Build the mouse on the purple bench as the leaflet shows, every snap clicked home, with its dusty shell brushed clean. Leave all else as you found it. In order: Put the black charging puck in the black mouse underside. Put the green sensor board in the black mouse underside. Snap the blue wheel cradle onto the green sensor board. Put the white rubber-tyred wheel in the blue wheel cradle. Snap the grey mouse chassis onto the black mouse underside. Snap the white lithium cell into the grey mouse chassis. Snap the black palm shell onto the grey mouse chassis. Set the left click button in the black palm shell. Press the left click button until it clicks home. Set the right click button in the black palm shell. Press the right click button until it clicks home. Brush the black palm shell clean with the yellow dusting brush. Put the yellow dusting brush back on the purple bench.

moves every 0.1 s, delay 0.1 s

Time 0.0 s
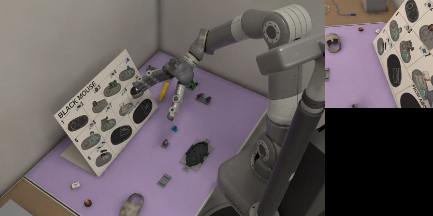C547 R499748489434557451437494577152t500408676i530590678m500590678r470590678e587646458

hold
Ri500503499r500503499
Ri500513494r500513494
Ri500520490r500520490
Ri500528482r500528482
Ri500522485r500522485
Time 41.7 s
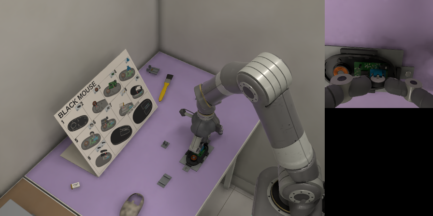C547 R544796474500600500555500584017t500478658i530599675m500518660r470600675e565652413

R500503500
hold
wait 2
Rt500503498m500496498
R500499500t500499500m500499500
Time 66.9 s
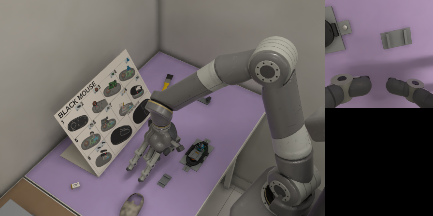C547 R501786450500600500433500426019t500478658i530620661m500520660r470625657e571651428

R464499473500469501500
R463500471500469501500
R462501468500471500500i500503497
R462501466500473500500i500503497
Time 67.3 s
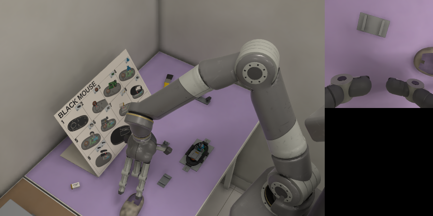C547 R484786437501600500475500403019t500478658i530619662m500520660r470625657e562656431

R463501465500475501500i500506494
R464502465500478501500i500507494
R462503466500480501500
R459504469499482501500i500503497
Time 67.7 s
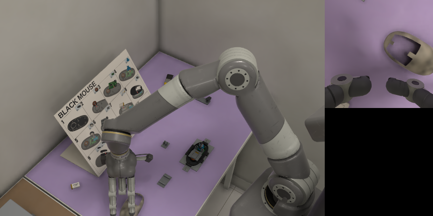C547 R468787421500600500510500401019t500478658i530622660m500520660r470625657e549663430

R457505475499485500500i500503497
R454506485500487500500
R452507497500490501500i500503497
R454508511500493501500i500505496
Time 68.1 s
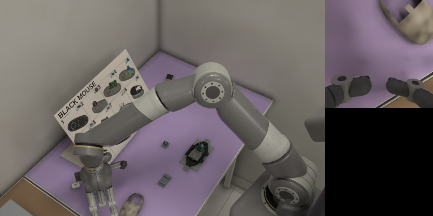C547 R448790414501600500530499405019t500478658i530621661m500520660r470625657e534676429

R458509521500496501500
R463509527500498501500
R471508527
R477508525
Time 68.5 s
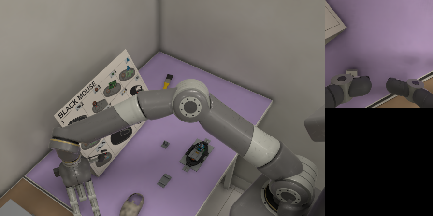C547 R431793424501600499535499406019t500478658i530623658m500520660r470625657e523691430

R484509519
R490509513
R494508507501499501500
R498505503
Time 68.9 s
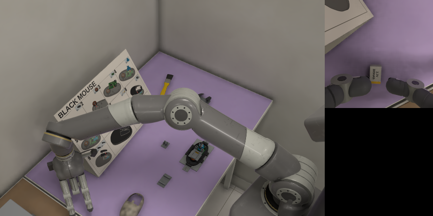C547 R426797430501600500535500406019t500478658i530623658m500520660r470625657e520698431

R500503501500500501500
hold
R500500500
hold
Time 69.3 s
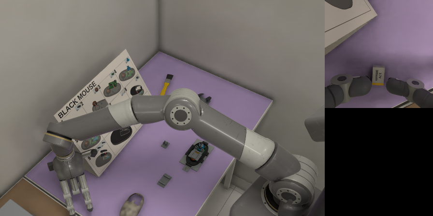C547 R426798430500600500535500406019t500478658i530623658m500520660r470625657e520698431

hold
R500504500
R500507500
R500508500500501500500
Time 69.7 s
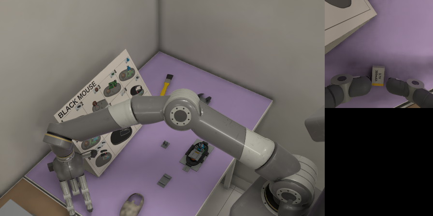C547 R425800430500600500535500406019t500478658i530623658m500520660r470625657e519699431

R500506500
R500504500
R500503500
hold
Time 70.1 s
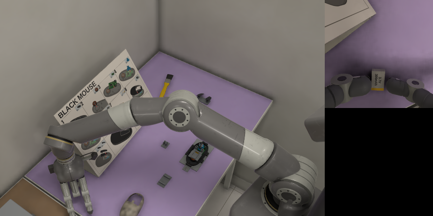C547 R425802430500600500534500406019t500478658i530623658m500520660r470625657e519700432

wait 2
Rt500505500i500501499m500495500
hold
Rm500495500
Rt500504500i500502498m500495500
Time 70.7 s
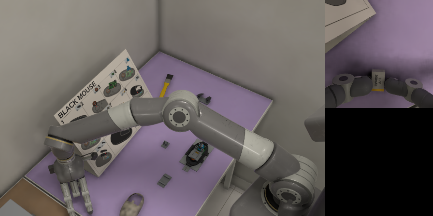C547 R425802430500600500534500406011t500481658i530623659m500516660r470625657e519700432

Rt500499500m500498499
Rt500501498i500500499m500495497r500497503
Rt500503497i500496503m500493495r500493506
Ri500493506r500493506
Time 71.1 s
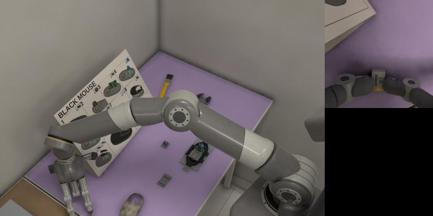C547 R425802430500600500534500406011t500481658i530618662m500515660r470622659e519700432

Rt500505498i500493505m500493497r500492506
Ri500495504r500492506
Ri500495504r500492506
Rt500505497i500493505r500492505
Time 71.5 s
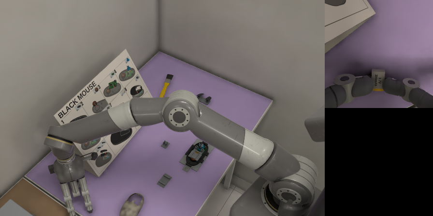C547 R425802430500600500534500406010t500481658i530613667m500515660r470613666e519700432

Ri500495503r500492505
R500497501r500492505
R500490501r500492505
R505484495r500492505
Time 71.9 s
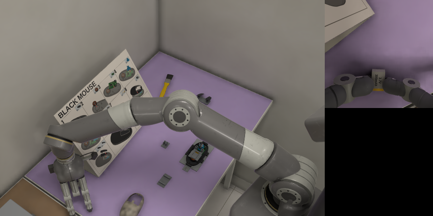C547 R426800430500600499534499406010t500481658i530604673m500515660r470605672e519699432

R514481483
R524482473e518468499
R532484468500501500500
R538487470500502500500
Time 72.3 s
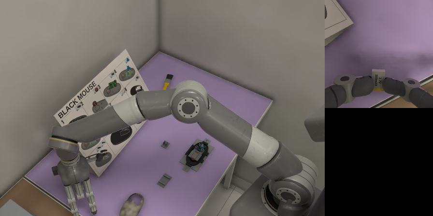C547 R435793420499600500534500406010t500481658i530602674m500515660r470600675e527686431

R543488475500504499500
R547489487500507499500
R548490500499510499500
R547492513499513499500
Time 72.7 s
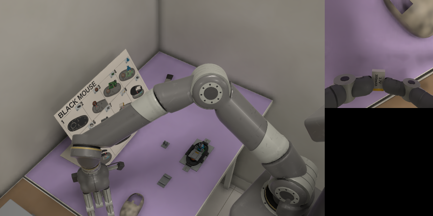C547 R455788414499600500524501403010t500481658i530602674m500515660r470600675e541670430

R544494524499516499500
R541495531500518499500
R539496534500520499500
R538497535499523499500
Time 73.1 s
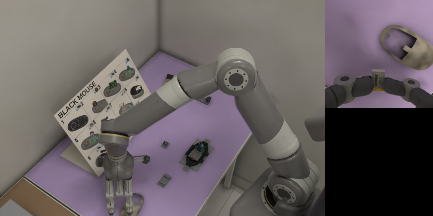C547 R474786426499600500497500400010t500481658i530602674m500515660r470600675e555659431

R537497536499525499500
R537498535500527499500
R538499532500530499500
R538500529500531499500
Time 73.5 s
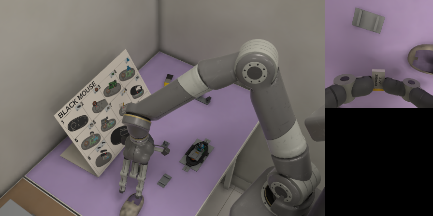C547 R491785442499600500456499410010t500481658i530602674m500515660r470600675e567653430

R536500526500531499500
R535500522500532499500
R533501519500532499500
R532501517500532500500
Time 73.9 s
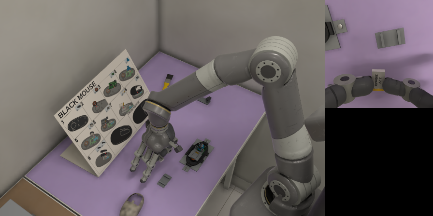C547 R506785452500600500418500442010t500481658i530602674m500515660r470600675e575649426

R531502514500531500500
R531502512500531499500
R530503511500531499500
R529503510500532499500
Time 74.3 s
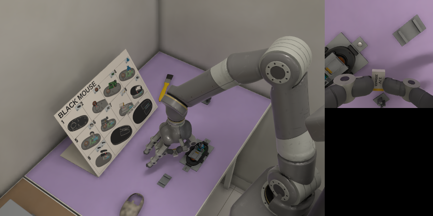C547 R520786458500600499401499488010t500481658i530602674m500515660r470600675e580647423

R528503510500532499500
R526505509500530500500
R524506507500529500500
R521507506500526500500
